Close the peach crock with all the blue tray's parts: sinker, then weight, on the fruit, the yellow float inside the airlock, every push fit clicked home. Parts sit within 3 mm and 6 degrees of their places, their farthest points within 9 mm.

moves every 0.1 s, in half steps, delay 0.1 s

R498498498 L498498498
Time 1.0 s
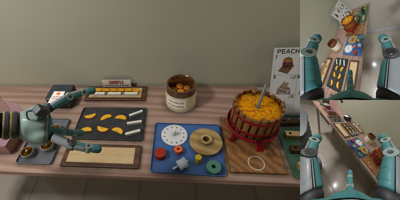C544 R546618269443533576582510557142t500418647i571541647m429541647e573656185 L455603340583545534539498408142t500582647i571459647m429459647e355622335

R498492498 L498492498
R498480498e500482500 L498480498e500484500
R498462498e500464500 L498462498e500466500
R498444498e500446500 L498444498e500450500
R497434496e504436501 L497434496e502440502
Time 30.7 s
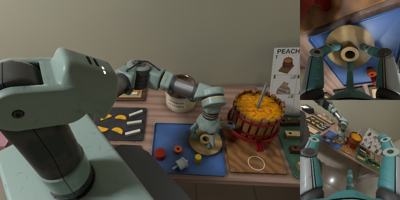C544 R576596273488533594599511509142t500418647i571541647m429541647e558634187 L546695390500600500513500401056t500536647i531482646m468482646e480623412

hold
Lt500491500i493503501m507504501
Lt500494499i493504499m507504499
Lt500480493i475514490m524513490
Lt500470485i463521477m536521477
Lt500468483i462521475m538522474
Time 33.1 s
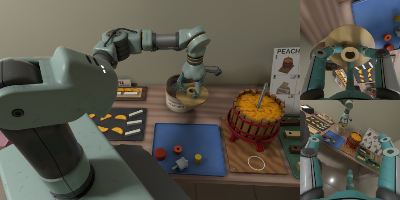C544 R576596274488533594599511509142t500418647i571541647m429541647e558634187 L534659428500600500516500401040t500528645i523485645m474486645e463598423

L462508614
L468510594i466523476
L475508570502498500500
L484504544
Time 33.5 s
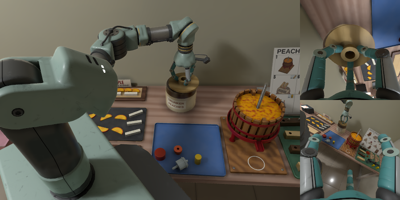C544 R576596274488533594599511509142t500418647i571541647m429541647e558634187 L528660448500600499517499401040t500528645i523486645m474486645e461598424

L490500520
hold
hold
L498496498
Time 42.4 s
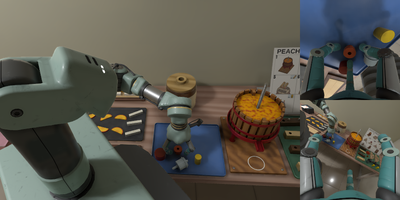C544 R576596274488533594599511509142t500418647i571541647m429541647e558634187 L516695380500600500580500440054t500535646i531482647m470483646e457630418

Lt500492500i492504499m507504500
Lt500489500i489506499m510506500
Lt500488500i489506500m510506500
Lt500494500i496503500m504503500
Lt500491497i489506496m511506496
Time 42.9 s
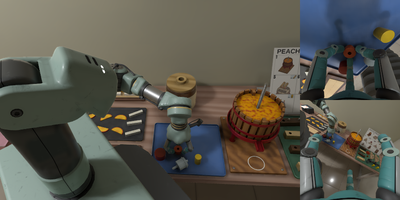C544 R576596274488533594599511509142t500418647i571541647m429541647e558634187 L516695380500600500580500440032t500523646i521488647m479488647e457630418

Lt500482491i476514486m524513486
Lt500472483i465520473m535520473
Lt500471482i465521471m535521471
Lm534520472
Li466521473m534520473
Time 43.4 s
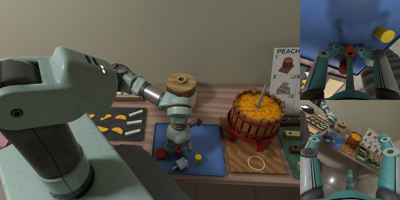C544 R576596274488533594599511509142t500418647i571541647m429541647e558634187 L516695380500600500580500440025t500521645i517489645m482489645e457630418

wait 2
L497490505
L498478511
L501458524
L505444544
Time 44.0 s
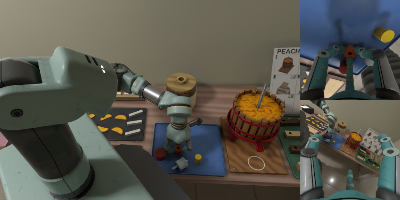C544 R576596274488533594599511509142t500418647i571541647m429541647e558634187 L516694380500600500580500440025t500520645i518489645m483489645e457629419

L507432566
L509426584
L509424596m533521473
L510424602
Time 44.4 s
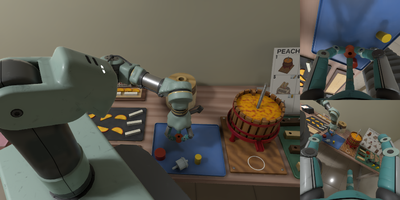C544 R576596274488533594599511509142t500418647i571541647m429541647e558634187 L517684390500600500580500440025t500520645i518489645m483489645e455621422

L509428604
L511430606
L511430606
L512432608
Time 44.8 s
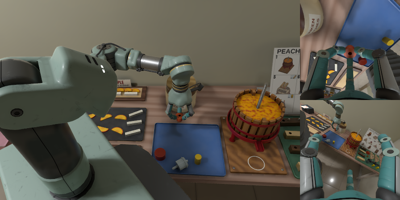C544 R576596274488533594599511509142t500418647i571541647m429541647e558634187 L519673405500600500580500440025t500520645i517489645m482489645e451611425

L510434610
L510440612i467522473m533522473
L513446614
L513454616
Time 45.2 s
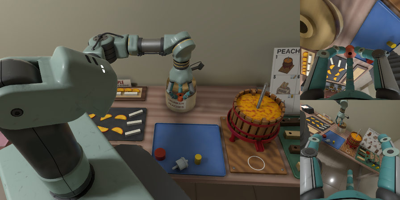C544 R576596274488533594599511509142t500418647i571541647m429541647e558634187 L522661426500600500580500440025t500520645i517489645m482489645e451603426

L512466612
L510478602
L508492582
L506500562
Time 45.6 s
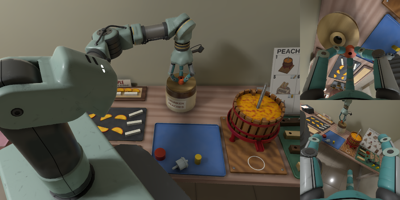C544 R576596274488533594599511509142t500418647i571541647m429541647e558634187 L525655445500600500580500440025t500521645i517489645m482490645e457597425

L502504538
hold
hold
hold
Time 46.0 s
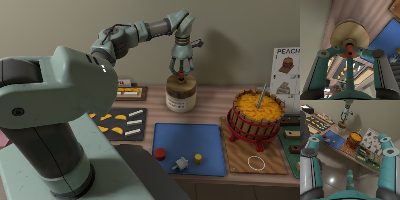C544 R576596274488533594599511509142t500418647i571541647m429541647e558634187 L526655454500600500580500440025t500521645i517489645m482490645e462597423

hold
L498498500
L498500500
L498504500500500498500i468523473
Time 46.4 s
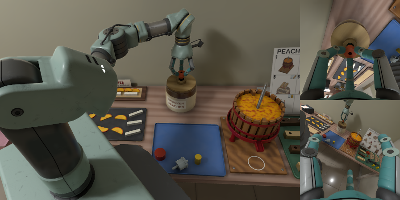C544 R576596274488533594599511509142t500418647i571541647m429541647e558634187 L526655454500600500580500440025t500521645i517489645m482490645e462597423

L498506498
L498508498
L498508498
L498506498
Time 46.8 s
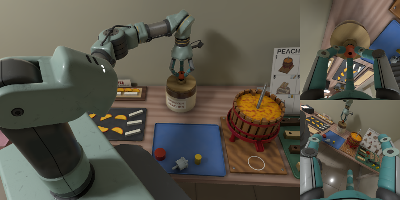C544 R576596274488533594599511509142t500418647i571541647m429541647e558634187 L526657454501600500580499440025t500521645i518490645m482490645e462598423

hold
L498500498
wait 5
L498496498
hold
Lt500471482m532522474
hold
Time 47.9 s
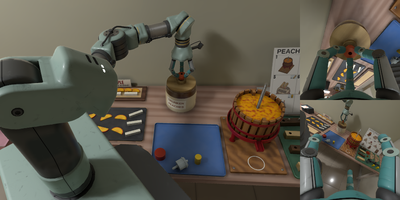C544 R576596274488533594599511509142t500418647i571541647m429541647e558634187 L526658454501600500580499440025t500521645i518490645m482490645e462598423

hold
L496498499
L494502499500500498500
L494510499
L496518499e506524499
L498526498e507528496
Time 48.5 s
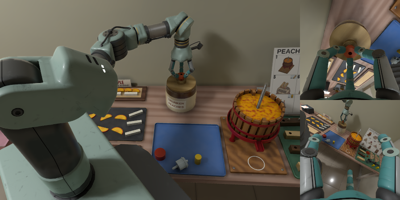C544 R576596274488533594599511509142t500418647i571541647m429541647e558634187 L526658454501600500580499440025t500521645i518490645m482490645e461599424

L498530498e507528496
L496534499e505522497
L498534498
L496536499i466520473m534519473
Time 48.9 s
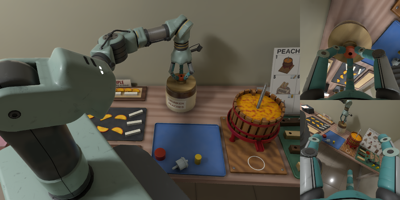C544 R576596273488533594599510509142t500418647i571541647m429541647e558634187 L526661454502600500580498440025t500521645i517490644m482490644e461602423

L498540500
L496538501
hold
L496520499
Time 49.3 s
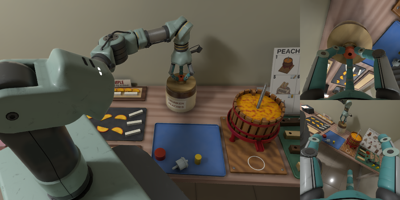C544 R576596273488533594599510509142t500418647i571541647m429541647e558634187 L526662454503600500580498440025t500520644i517489644m483489644e461603423

L496510499
L496502499
L496494499
L496494499
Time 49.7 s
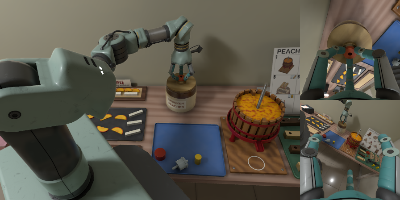C544 R576596274488533594599511509142t500418647i571541647m429541647e558634187 L526662454502600500580498440025t500520644i517489644m483489644e461602423

hold
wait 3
L496494499
hold
hold
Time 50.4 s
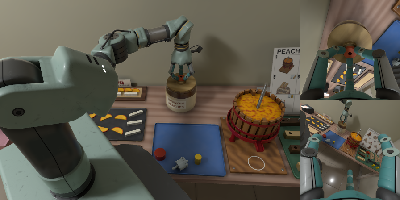C544 R576596274488533594599511509142t500418647i571541647m429541647e558634187 L526662454502600500580499440025t500520644i517489644m483489644e461602424

Lt500485493i481512489m519511489
Lt500499500i499500500m501500500
Lt500501500i501499500m499499500
Lt500501500i501499500m499499500
Lt500500499
hold
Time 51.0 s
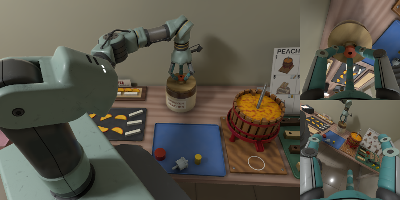C544 R576596274488533594599511509142t500418647i571541647m429541647e558634187 L526661454501600500580499440031t500524645i520488645m481488645e461602424

L497488496i499500499
L496474491
L494462473498504502500
L493462444495508507500
L493478414493514514500t500502501i503499501m497499501
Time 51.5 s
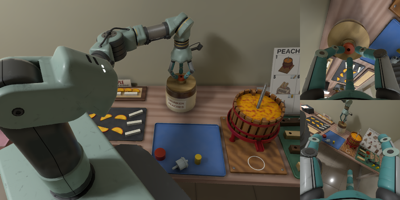C544 R576596274488533594599511509142t500418647i571541647m429541647e558634187 L525658451501600500579499439030t500523644i519488645m481488645e460600424

L492498389489518518500t500503501
L492520377488520523500t500504502i504499502m496498502
L491534373486520523500i503499501m497499501
L491542373486522523500t500502501
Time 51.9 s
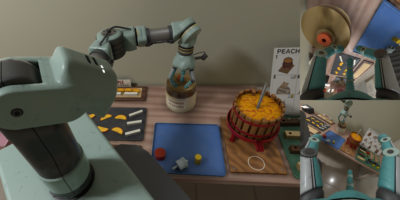C544 R576596274488533594599511509142t500418647i571541647m429541647e558634187 L524658433490599495572504431036t500526646i523487646m477487646e460598424

L489546374484522522500
L489548374484522522500
L489548376484520522500
L491548375482520522500
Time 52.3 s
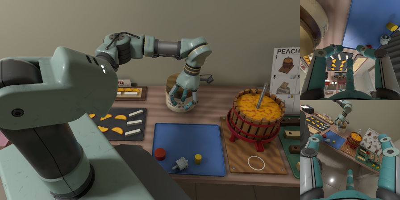C544 R576596274488533594599511509142t500418647i571541647m429541647e558634187 L522666412476596489562506422039t500527647i524486646m476486646e465602422

L492548377482520520500e554552473
L490548378482520520500
L490548378481520518500
L489544386481518518500
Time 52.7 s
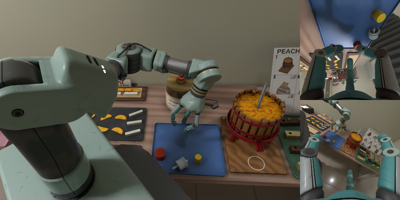C544 R576596274488533594599511509142t500418647i571541647m429541647e558634187 L520674390462591483552506415039t500527647i524486646m476486646e474609418

L492540398483516516500
L492532418486512513500
L494524440489510508500
L494514462493506504500
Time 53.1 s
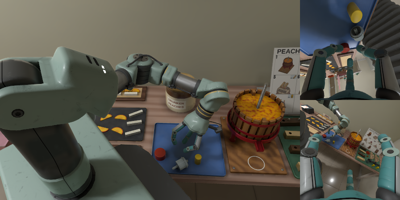C544 R576596273488533594599511509142t500418647i571541647m429541647e558634187 L519681373452585479543502410039t500527647i524486646m476486646e482617412

hold
L497500495498500500500
hold
hold
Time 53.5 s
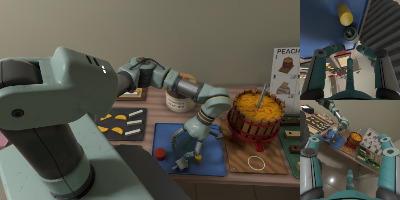C544 R576596274488533594599511509142t500418647i571541647m429541647e558634187 L519683370450584478541500409039t500527647i524486646m476486646e484620410

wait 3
L498500500
L498500502
hold
L498498500
